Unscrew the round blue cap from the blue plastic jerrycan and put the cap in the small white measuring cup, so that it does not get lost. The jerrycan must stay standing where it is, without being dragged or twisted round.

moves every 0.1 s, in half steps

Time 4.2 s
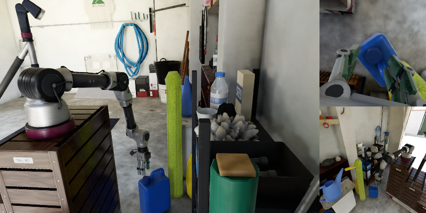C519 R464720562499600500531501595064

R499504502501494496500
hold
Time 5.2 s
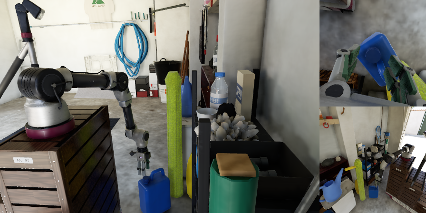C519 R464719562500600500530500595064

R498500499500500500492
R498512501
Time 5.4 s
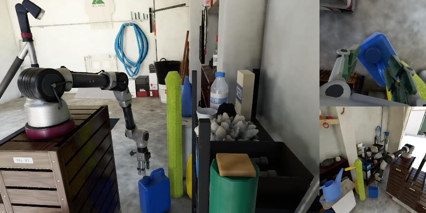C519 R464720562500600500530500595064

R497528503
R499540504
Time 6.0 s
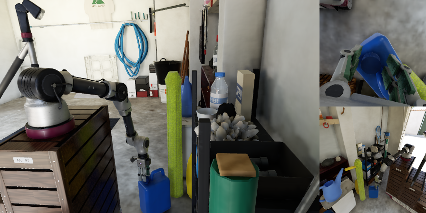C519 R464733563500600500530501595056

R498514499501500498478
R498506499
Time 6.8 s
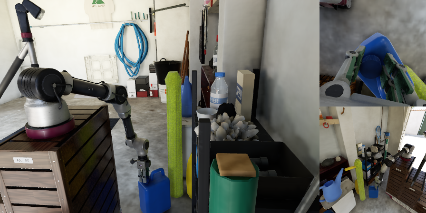C519 R463735563500600499530501595043

R500496494502438501500
R501496490502412501500
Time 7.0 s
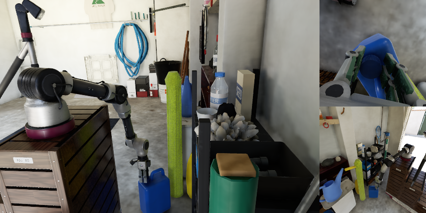C519 R463735562500600499510501600043

R501496488501398502500
R506496487501392502500
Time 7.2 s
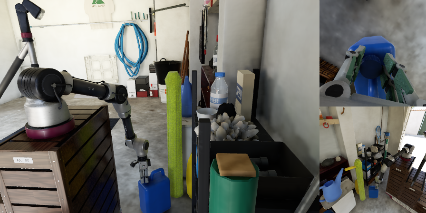C519 R463735561500600500473501596043

R507496487501390502500
R509496488501392502500
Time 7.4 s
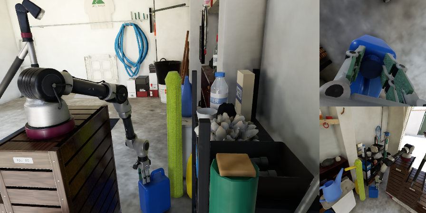C519 R464735560500600500438501578043

R511496489501394502500
R513496491501406502500
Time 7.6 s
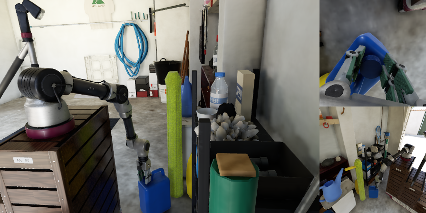C519 R465735559500600500412500548043

R512496493501422502513
R508496494499454502500
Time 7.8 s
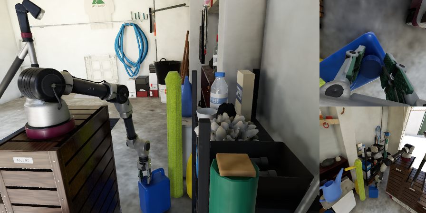C519 R466735559501600500402501520043

hold
R503496497
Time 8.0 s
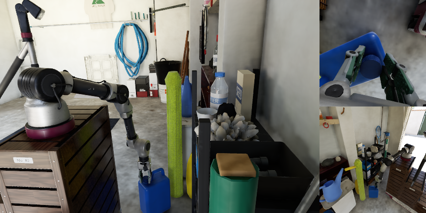C519 R466735559501600500401501513043

hold
hold
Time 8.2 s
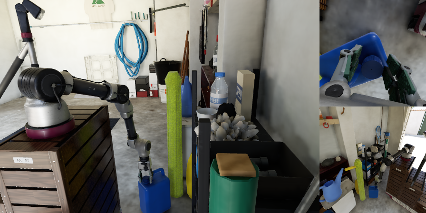C519 R467735559500600500401500513056

R499498498500506500500
R496498499500530500500
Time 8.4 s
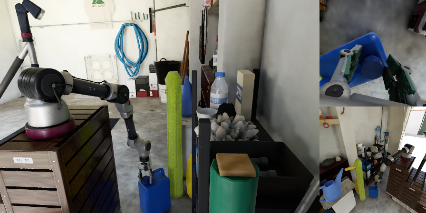C519 R467735558500600500401500515056

R491496502501560498500
R488496505501586498500
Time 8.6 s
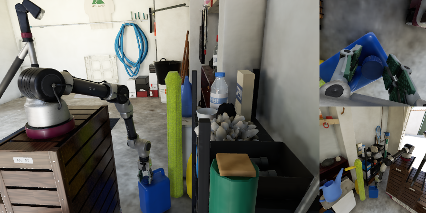C519 R466735559500600500406500535056

R488496507501602498500
R489498510500608500500
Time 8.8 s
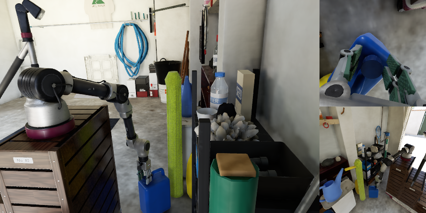C519 R465735559500600500425500566056

R491498510500608500500
R495496511501608498500
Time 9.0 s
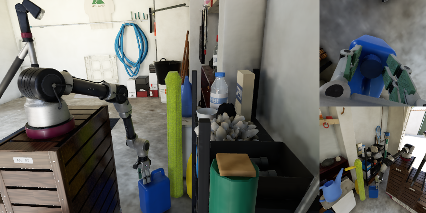C519 R464735561500600500457500590056

R497496512499606498500
R499496512499594498500
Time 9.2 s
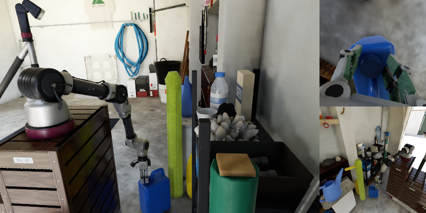C519 R463735562500600500494500600056

R499498510500576500482
R500496506502546501500
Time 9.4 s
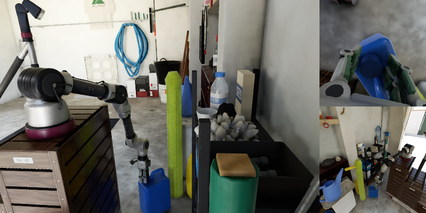C519 R463735563500600500523500597056

hold
hold
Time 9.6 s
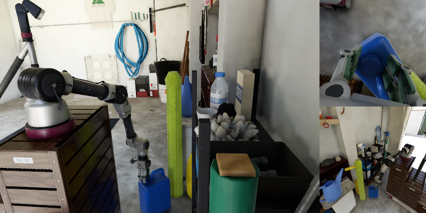C519 R463735563500600500531500595053

hold
hold
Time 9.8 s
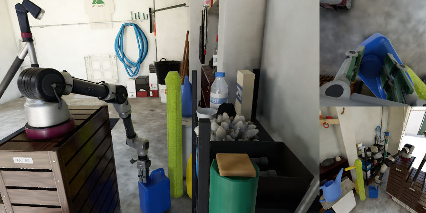C519 R463735563499600500531500595044

R499496502501494498500
R501496498501468498494
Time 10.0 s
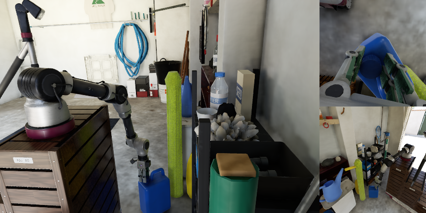C519 R463735563500600500529500596044

R500496494500438500500
R501496490502414501500
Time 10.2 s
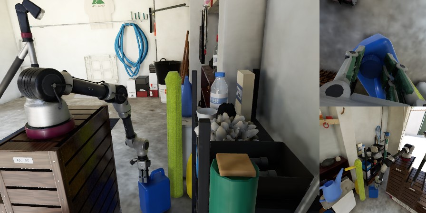C519 R463735562500600500509500600044

R503496488502398501500
R506496487499392502500
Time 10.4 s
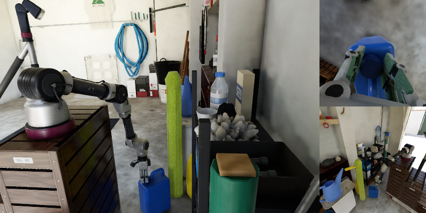C519 R463735561500600500473500596044

R507496487499390502500
R509496488502390501500
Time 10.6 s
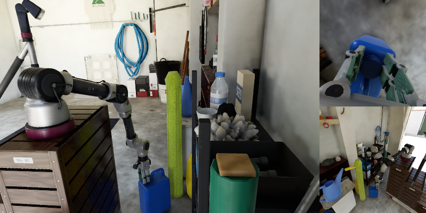C519 R464735560500600500446500584044

R513496489502394501500
R513496491500404500500
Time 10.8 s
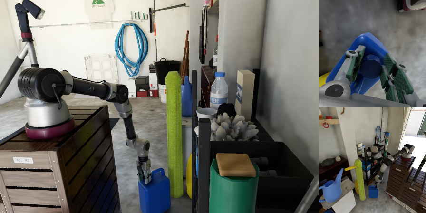C519 R465735559500600500413500549044

R512496495500422500512
R509496496500454500500
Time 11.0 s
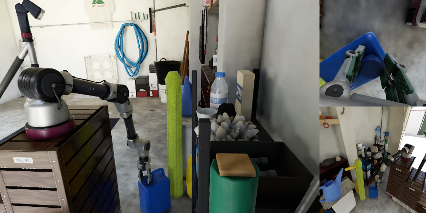C519 R466735559500600500402500521044

hold
hold
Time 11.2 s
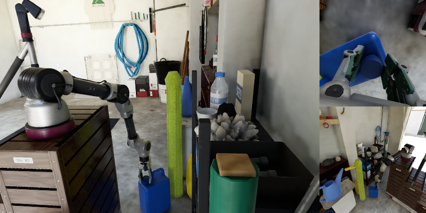C519 R467735559500600500401500514056

R499496498500500500500
hold
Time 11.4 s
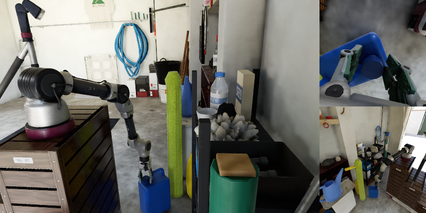C519 R467734559500600500401500514056

R498498499500504500500
R496498501500530500500
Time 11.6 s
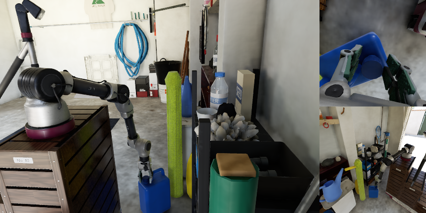C519 R467735559500600500401500515056

R491498502501560498500
R489496503499586498500
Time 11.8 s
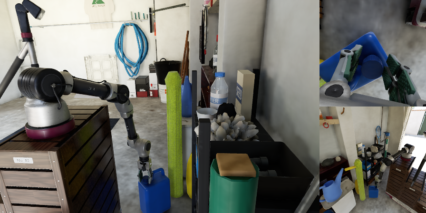C519 R466735559500600500406500535056

R488496505498602499500
R491496510501608498500
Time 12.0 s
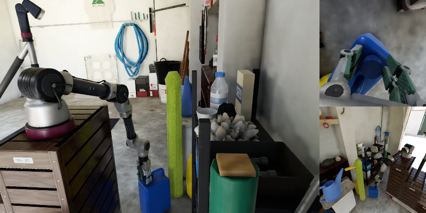C519 R465735559500600500425500566056

R493498511501608498500
R494496513501608498500
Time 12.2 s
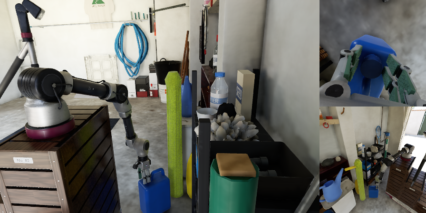C519 R464735560500600500448500585056

R496496514501606498500
R499496512500594500500
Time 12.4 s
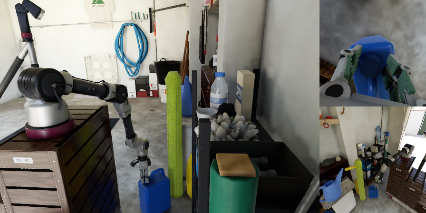C519 R463734562500600500485500599056

R500498508500578500483
R501496504500546500500
